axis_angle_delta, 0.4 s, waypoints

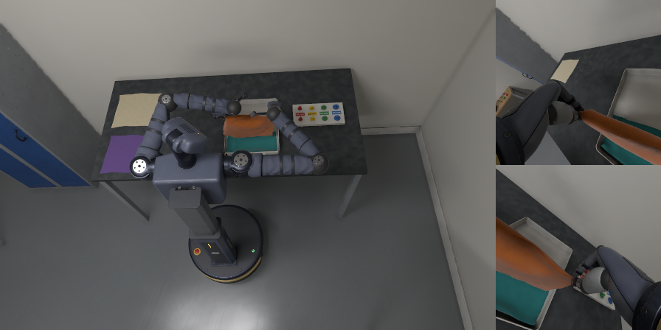R 435 -362 249, 10 0 -99, 99 -1 10, 0, tips 15 38 125, 17 52 126, 7 45 62, -10 43 56, -22 42 51. L 438 -103 255, 4 6 -100, -62 -78 -7, 0, tips 9 -41 125, 17 -51 126, 6 -45 63, -10 -43 56, -22 -42 51. Base. Camera -626 -380 1734, 46 9 -88, 1 -100 -9

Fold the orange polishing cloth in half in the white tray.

right position: 0.0 0.0 0.1; rotation: 0.10 0.98 -0.15 0.6; thumb: 0.2 2.4 -0.9; index: 0.3 -2.3 -1.0; middle: 0.0 0.0 0.0; ring: 0.0 0.0 0.0; little: 0.1 -0.1 0.1
left position: 0.0 0.0 0.0; rotation: 0.23 0.35 -0.91 0.1; thumb: 0.8 -2.6 -0.9; index: 0.5 2.3 -1.0; middle: 0.0 0.0 0.0; ring: 0.0 0.0 -0.1; little: 0.1 0.1 0.1
base: 0.0 0.0 0.0
